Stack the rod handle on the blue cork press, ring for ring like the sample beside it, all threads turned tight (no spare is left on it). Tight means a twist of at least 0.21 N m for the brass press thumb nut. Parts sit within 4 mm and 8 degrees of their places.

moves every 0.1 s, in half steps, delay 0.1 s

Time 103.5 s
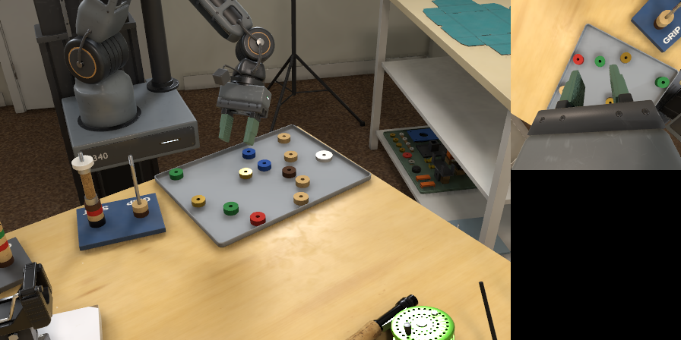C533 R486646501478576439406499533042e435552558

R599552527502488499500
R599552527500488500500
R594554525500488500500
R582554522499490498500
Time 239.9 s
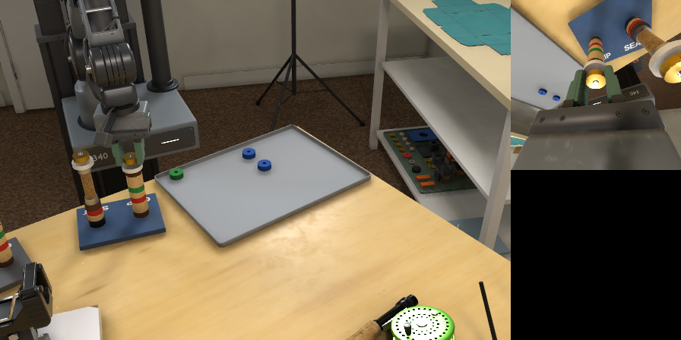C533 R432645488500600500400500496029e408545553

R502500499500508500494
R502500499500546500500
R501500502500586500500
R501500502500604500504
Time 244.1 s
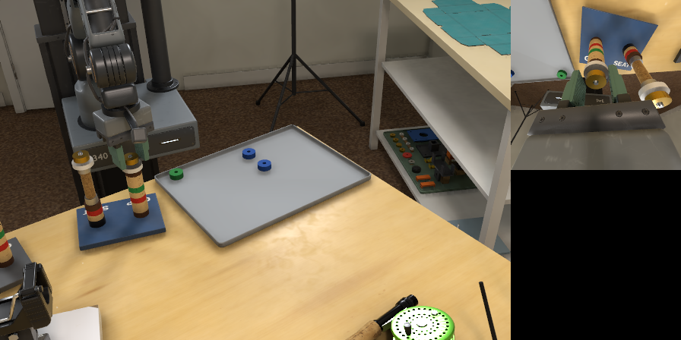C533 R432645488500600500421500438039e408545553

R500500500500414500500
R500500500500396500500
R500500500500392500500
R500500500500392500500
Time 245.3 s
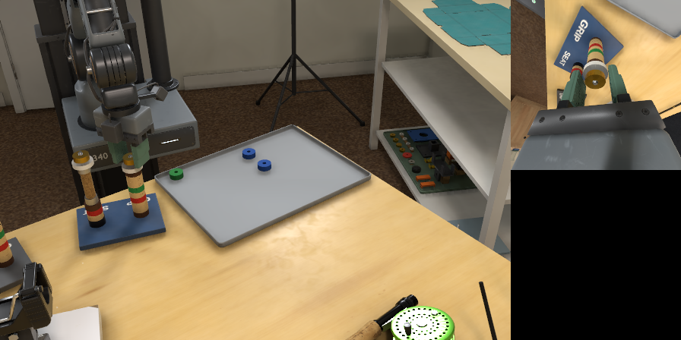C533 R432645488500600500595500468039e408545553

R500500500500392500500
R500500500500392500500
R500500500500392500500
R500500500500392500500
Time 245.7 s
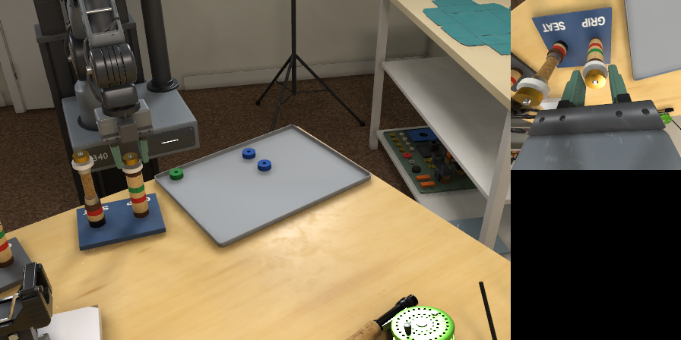C533 R432645488500600500589500546039e408545553

R500500500500392500500
R500500500500392500500
R500500500500392500500
R500500500500392500500
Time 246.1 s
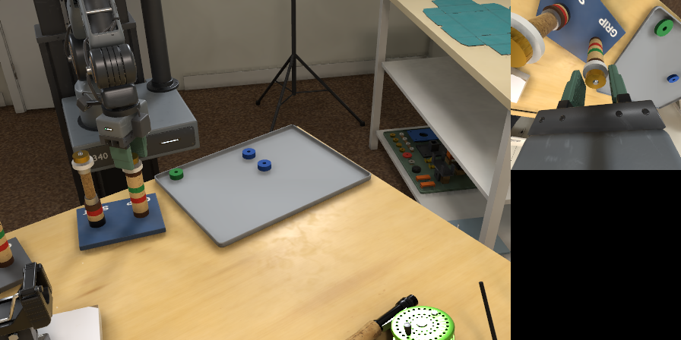C533 R432645488500600500528500596039e408545553

R500500500500392500500
R500500500500392500500
R500500500500392500500
R500500500500392500500
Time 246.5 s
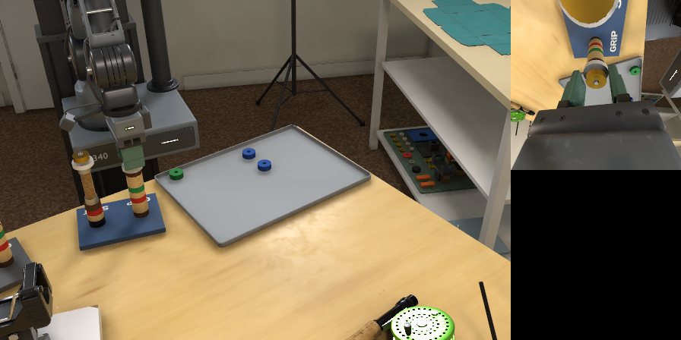C533 R432645488500600500450500586039e409545553

R500500500499394498500
R500500500499394498500
R500498500500400500500
R500498500500436500500
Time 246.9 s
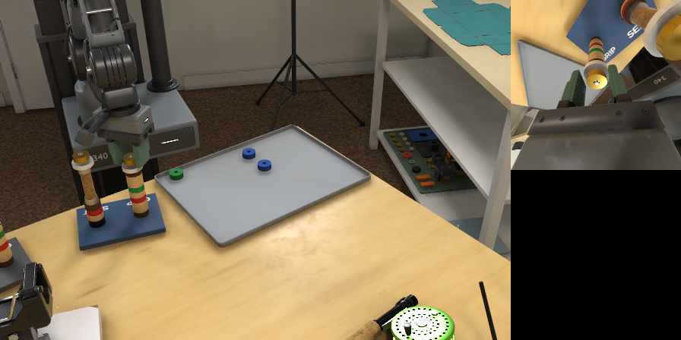C533 R433646488500600500403500524039e408545553

R500500500500476500500
hold
R500500500500500500494
hold
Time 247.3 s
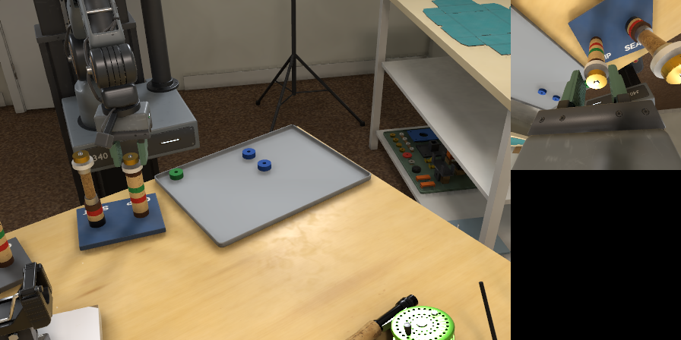C533 R433645488500600500400500495039e408545553

hold
hold
R500500500500502500494
hold
R502500499500500500494
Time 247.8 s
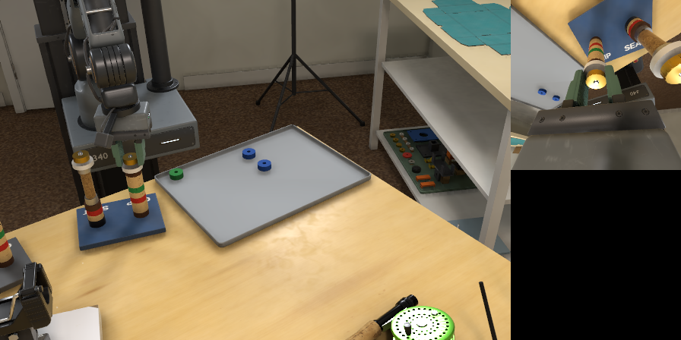C533 R432645488500600500400500496029e408545553

hold
R502500499500506500494
R502500499500544500500
R501500502500586500500
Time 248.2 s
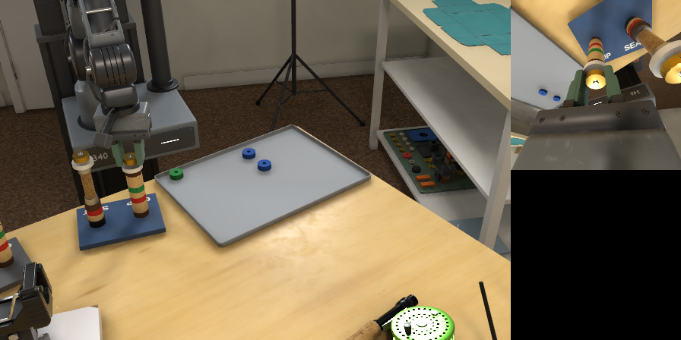C533 R432645488500600500400500502028e408545553

R501500502500604500504
R501500502500608500500
R501500502500610500500
R503500500500610500500
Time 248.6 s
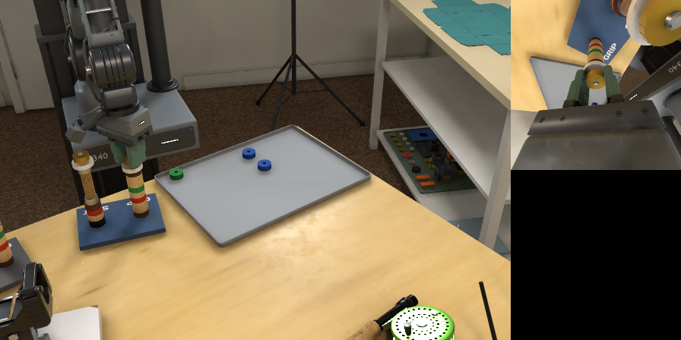C533 R432645488500600500422500563027e408545553

R503500500500610500500
R503500500500610500500
R503500500500608500500
R503500500500608500500
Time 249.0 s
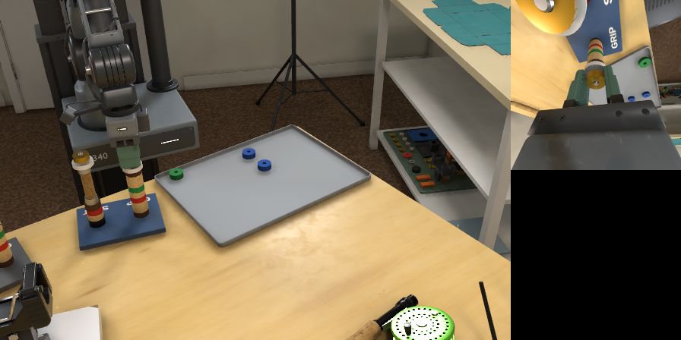C533 R432645488500600500492500600027e408545553

R504500499500610500500
R504500499500610500500
R504500499500610500500
R503500497500608500500
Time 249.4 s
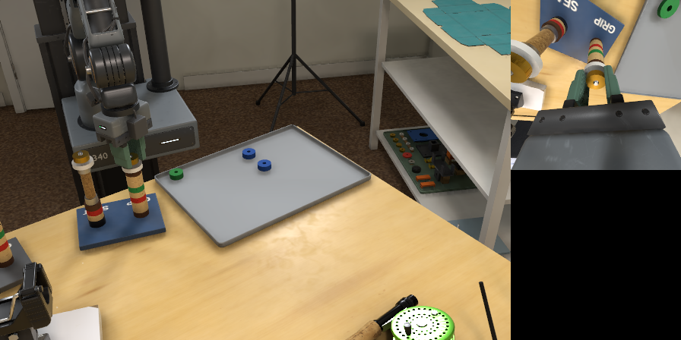C533 R432645488500600500566500575027e408545553

R503500497500608500500
R503500497500610500500
R503500497500610500500
R502500499500610500500
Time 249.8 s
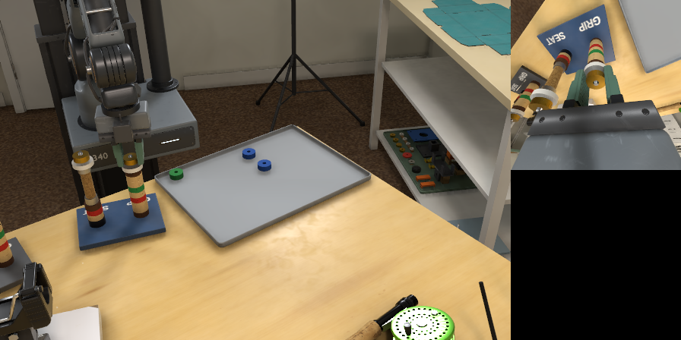C533 R432645489500600500600500504027e408545553

R502500499500608500500
R502500499500608500500
R500500497500608500500
R500500497500608500500
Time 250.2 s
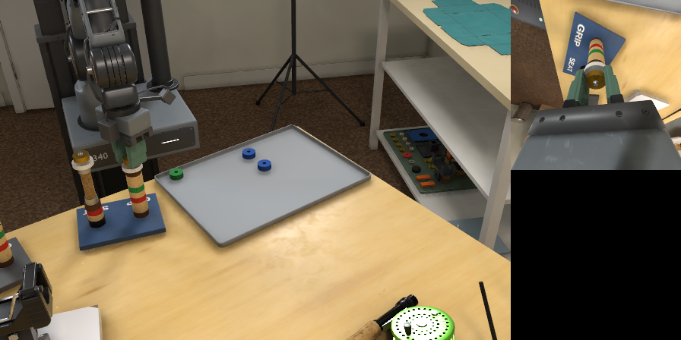C533 R432646488500600500572500430027e408545553

R502500499500608500500
R500500500500608500500
R500500500500608500500
R500500500500608500500
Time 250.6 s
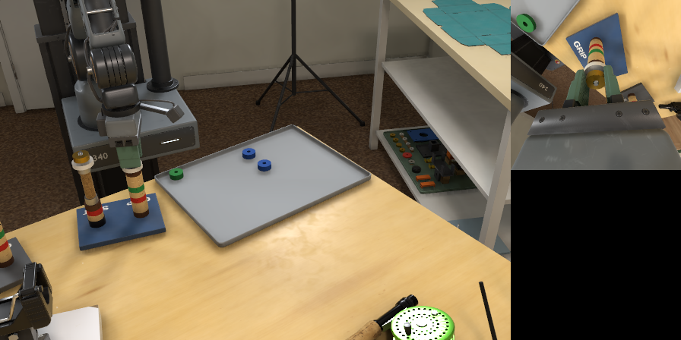C533 R432646488500600500499500400027e409545553

R500500500500608500500
R500500500500602500500
R500500500500564500500
R500500500500524500500
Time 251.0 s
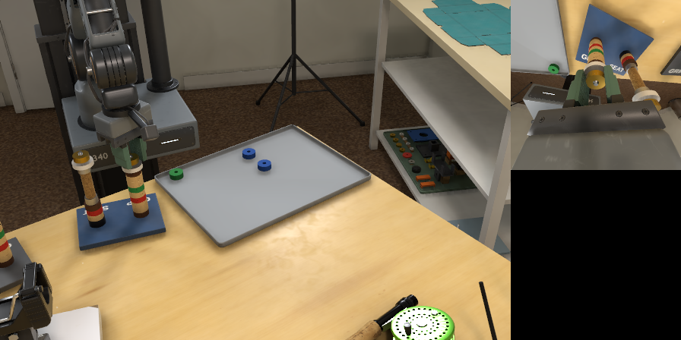C533 R432646488500600500428500430027e409545553

hold
hold
R501500502500498500512
hold
hold
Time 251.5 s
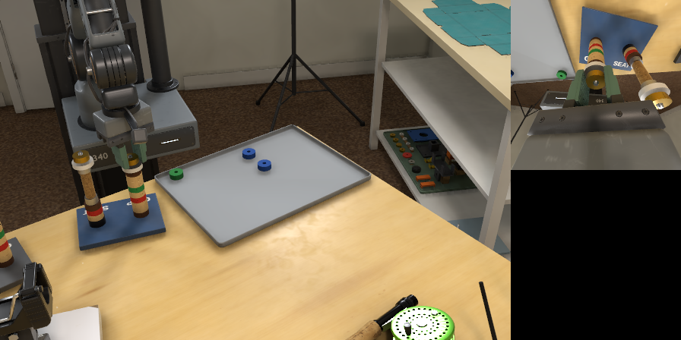C533 R432646488500600500422500438027e409545553

hold
hold
hold
R499500498500494500500
